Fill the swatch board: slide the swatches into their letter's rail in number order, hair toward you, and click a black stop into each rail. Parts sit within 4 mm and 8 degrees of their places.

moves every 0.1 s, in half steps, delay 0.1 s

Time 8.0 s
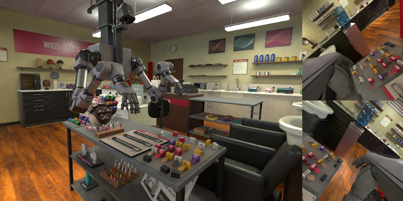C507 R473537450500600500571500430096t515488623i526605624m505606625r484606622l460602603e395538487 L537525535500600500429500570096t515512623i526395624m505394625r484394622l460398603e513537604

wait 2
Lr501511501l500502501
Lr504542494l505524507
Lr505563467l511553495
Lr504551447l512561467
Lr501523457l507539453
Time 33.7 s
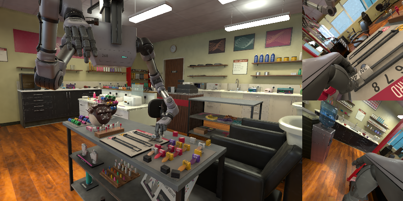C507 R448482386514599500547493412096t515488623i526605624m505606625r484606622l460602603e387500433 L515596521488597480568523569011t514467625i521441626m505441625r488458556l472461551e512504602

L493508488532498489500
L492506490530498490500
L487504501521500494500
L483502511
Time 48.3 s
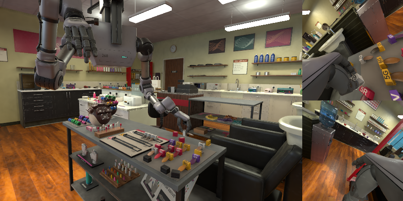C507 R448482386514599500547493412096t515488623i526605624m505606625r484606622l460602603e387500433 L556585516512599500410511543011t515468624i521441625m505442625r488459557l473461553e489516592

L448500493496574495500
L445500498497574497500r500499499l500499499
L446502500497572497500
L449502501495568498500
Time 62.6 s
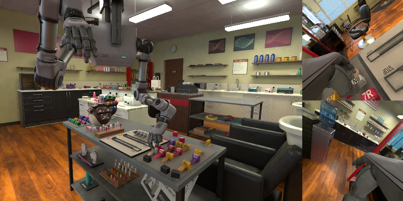C507 R448482386514599500547493412096t515488623i526605624m505606625r484606622l460602603e387500433 L506595477500600500569500573032t515476625i523430625m505430625r489460566l473462559e481528556

L499522498m500505500
L499512498t500494500i500505500m500506500
Lt500494500i500505500m500506500
Lt500494500i500505500m500506500
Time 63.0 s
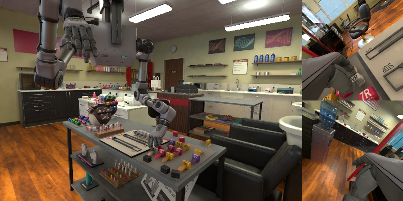C507 R448482386514599500547493412096t515488623i526605624m505606625r484606622l460602603e387500433 L506599477500600500569500573019t515470625i522435625m505436626r489460566l473462559e482528555

Li500505500m500506500
Lt501494498i500502499m500503498
Lt501486495i500505498m500505497r500500498l500500499
L501498502t502479492i499508497m500508495r500500497l500500497
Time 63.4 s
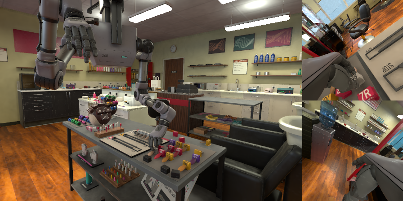C507 R448482386514599500547493412096t515488623i526605624m505606625r484606622l460602603e387500433 L506599477500600500569500573013t515468626i522439626m505440626r489460566l473462559e482528555

L501486502t502478492i499510497m500510496
L500470506498500501500r500500497
L505454524496500501500m500511495r500500497l500500498
L511446545493500503500l500500498
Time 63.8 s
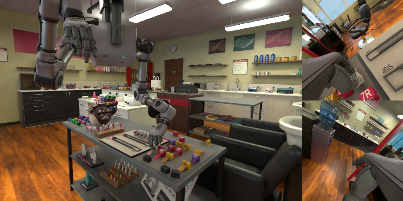C507 R448482386514599500547493412096t515488623i526605624m505606625r484606622l460602603e387500433 L506596477500600499569500573011t515465624i522438625m505439626r489460562l473462556e481528557

L516454573489502504500r500500497l500500498
L520470593485504506500l500499498
L522484605483504507500
L522494605484504508500r500499498l500499498
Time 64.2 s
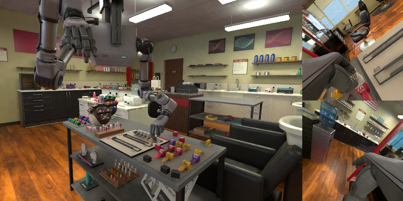C507 R448482386514599500547493412096t515488623i526605624m505606625r484606622l460602603e387500433 L509586491497600492569508572011t515465624i522439625m505439625r489460559l473462554e489523577

L523502601484504508500
L521506597484504508500
L518516579487502505500r500499499l500499499
L512526558491500504500
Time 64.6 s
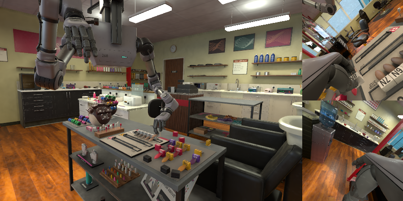C507 R448482386514599500547493412096t515488623i526605624m505606625r484606622l460602603e387500433 L514586512492598480571520568011t515465624i522439625m505439625r488459557l473461552e510505602

L506532532495500504500
L503528512
L499518503498502501500
L498510501
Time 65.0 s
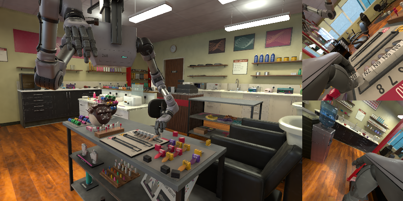C507 R448482386514599500547493412096t515488623i526605624m505606625r484606622l460602603e387500433 L515592520489596476570525567011t515465624i522439625m505439625r488458556l472460551e514501604

hold
hold
hold
L503512501500504500500
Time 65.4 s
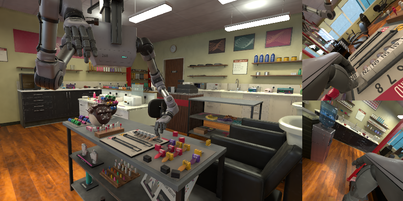C507 R448482386514599500547493412096t515488623i526605624m505606625r484606622l460602603e387500433 L515593520489596475571525566011t515465624i522439625m505439625r488458556l472460551e514502604

L505522502500508500500
L504516505498506501500
L501506508502502499500
L498504505514500497500
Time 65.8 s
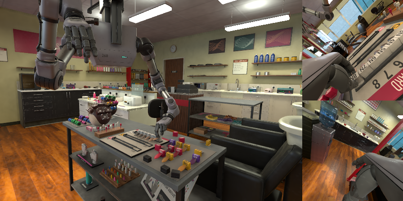C507 R448482386514599500547493412096t515488623i526605624m505606625r484606622l460602603e387500433 L516596521488596475573526563011t515465624i522438625m505439625r488458556l472460551e514504601

L496506495527498492500
L494508490532498489500
L493508492532498489500
L489504500521500494500
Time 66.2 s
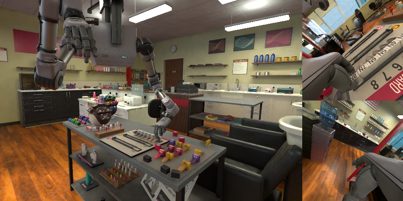C507 R448482386514599500547493412096t515488623i526605624m505606625r484606622l460602603e387500433 L515597520494600493574510567011t515465624i522438625m505439625r488458556l472460551e507508599

L484502513
L477502524
L472502526t503480493i499511496m500510496r500499499l500499499
L475502525
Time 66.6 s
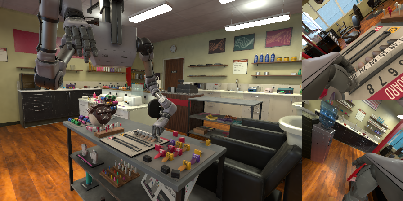C507 R448482386514599500547493412096t515488623i526605624m505606625r484606622l460602603e387500433 L511598523495600499574504567011t514465624i522438625m505439625r488458556l472460551e501510598

L480502521
L489500511
hold
hold
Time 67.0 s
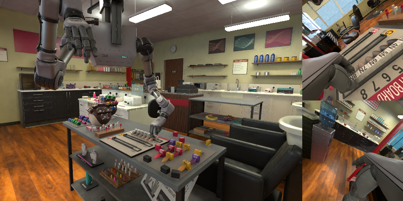C507 R448482386514599500547493412096t515488623i526605624m505606625r484606622l460602603e387500433 L508598526496600499574504567011t515465625i522439625m505439625r488457555l472459551e498508601

hold
Lt501490497i500505498m500505498
L500498500t499500500i500501500m500501500
L500488500500498500500t500501500i500499500m500499500
L501478497500496500500
L512472491500484500500t500500499i500499500m500499500
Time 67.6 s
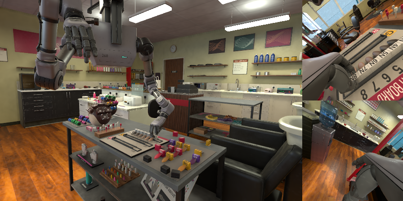C507 R448482386514599500547493412096t515488623i526605624m505606625r484606622l460602603e387500433 L508597526495600499573504568014t514467625i522438625m505438626r488457555l472459551e498508602

L522474480500468500500i500499500m500499500
L533484470499450498500t500506500i500495500m500495500r500501503l500501502
L542496460499436498500t500509500i501492500m500492500r500503506l500501504
L547500456499428498500t501509500r500502507l500501504
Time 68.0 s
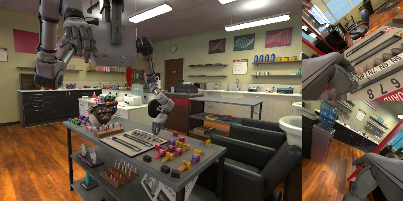C507 R448482386514599500547493412096t515488623i526605624m505606625r484606622l460602603e387500433 L512592523496600498557503582017t514468624i522436625m505436626r488457556l472459551e500505605

L548500453501426497500r500502506l500501505
L546500454501428497500i500499500r500500505l500501504
L546502454499428498500r500500503l500501504
L549502455499426498500r500500502l500501503
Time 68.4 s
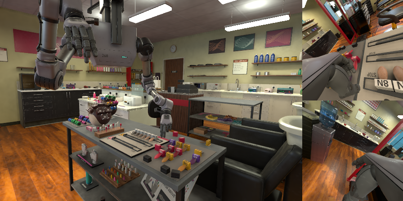C507 R448482386514599500547493412096t515488623i526605624m505606625r484606622l460602603e387500433 L522592513498600498506502600032t515477624i523429625m505430626r489460564l473461557e491509601

L548500453501426497500
L546500454501426497500
L547500451501426497500
L548500453502428499500
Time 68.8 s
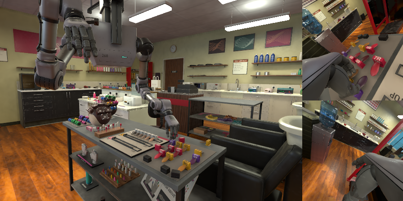C507 R448482386514599500547493412096t515488623i526605624m505606625r484606622l460602603e387500433 L533592503499600497454502589033t515477624i523429625m505430626r489460566l473462560e480517589

L548500453502426499500
L548502453504426499500
L547502451504426499500
L550500452502424499500
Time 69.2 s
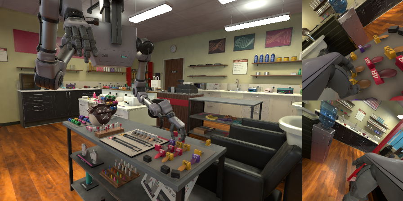C507 R448482386514599500547493412096t515488623i526605624m505606625r484606622l460602603e387500433 L543592493500600498415501553033t515477624i523429625m505430626r489460566l473462560e477524572

L550498452502426499500
L550500452502426499500
L548500453502426499500
L550500452503426501500
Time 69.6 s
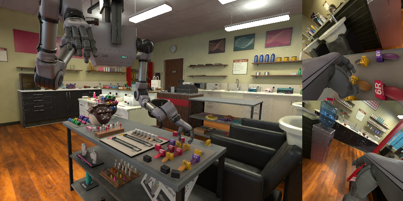C507 R448482386514599499547493412096t515488623i526605624m505606625r484606622l460602603e387500433 L554592483501600499400501500033t515477624i523429625m505430626r489460566l473462560e483528550

L548500453503428501500
L544502459503436501500
L538504466502444499500
L526510474500460500500
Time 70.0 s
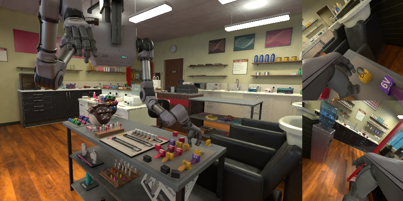C507 R448482386514599499547493412096t515488623i526605624m505606625r484606622l460602603e387500433 L564592474500600500413500450033t515477624i523429625m505430626r489460566l473462560e496526526

L515512483500474500500
L505512496
L502506499
L501502502500500500500
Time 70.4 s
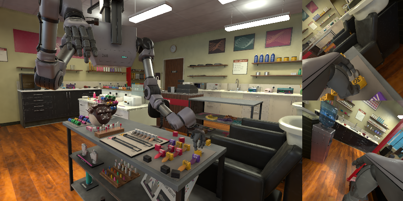C507 R448482386514599500547493412096t515488623i526605624m505606625r484606622l460602603e387500433 L568594470500600500426500433033t515477624i523429625m505430626r489460566l473462560e503521515

L500500500
hold
hold
L500512500t500497500i500504500m500504500
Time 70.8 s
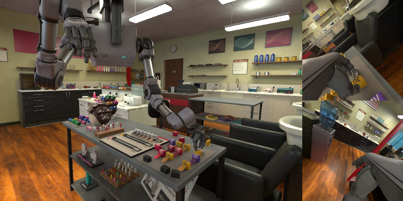C507 R448482386514599500547493412096t515488623i526605624m505606625r484606622l460602603e387500433 L568595470500600500426500433033t515477624i523429625m505430626r489460566l473462560e503521515

L500522500t500496500i500505500m500506500
L502520499t500496500i500505500
L502512499t500496500i500505500m500506500
Lt500496500i500505500m500506500
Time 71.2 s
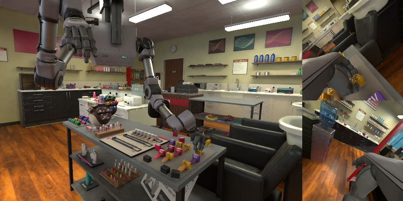C507 R448482386514599500547493412096t515488623i526605624m505606625r484606622l460602603e387500433 L568598470500600500426500433024t515473624i522434625m505435626r489460566l473462560e504521514

Li500505500m500506500
Lt500496500i499505500m500506499
Lt500496500i499505500m500506499
Lt500501500i499506500m500501499
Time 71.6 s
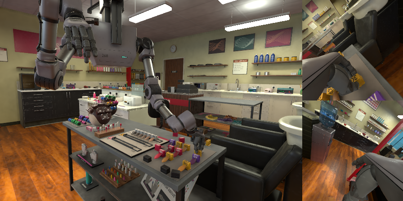C507 R448482386514599500547493412096t515488623i526605624m505606625r484606622l460602603e387500433 L568599470500600500426500433014t515470624i522440626m505441626r489460566l473462560e504521514

L498498501500502500500t500496499i500502499m500502499
L494486500502510499500t501488497i500505498m500505498r500500498l500500498
L487472501502522499500t502479494i499507497m500508497r500500497
L477456502504540499500t502479493i499509497m500510496l500500497
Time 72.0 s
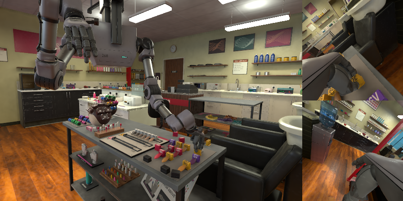C507 R448482386514599500547493412096t515488623i526605624m505606625r484606622l460602603e387500433 L567596470501600501423501437013t515469624i521441625m505442626r489460565l473462559e503521515

L467446509503558497500t502479493i499511496m500511495r500500497
L459456512505568496500r500500497l500500498
L458470512504574494500l500500498
L457486511504574494500r500500497l500500498
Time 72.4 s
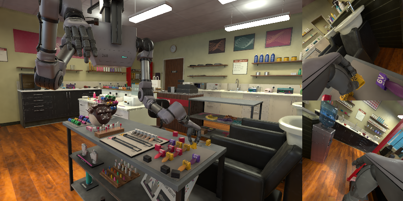C507 R448482386514599500547493412096t515488623i526605624m505606625r484606622l460602603e387500433 L560587472504600503403504475011t516468624i521441626m505443626r489460561l473462556e491527529

L454496514502574495500
L451502517502576493500r500499497l500499498
L450502520500576494500
L448502521498576494500
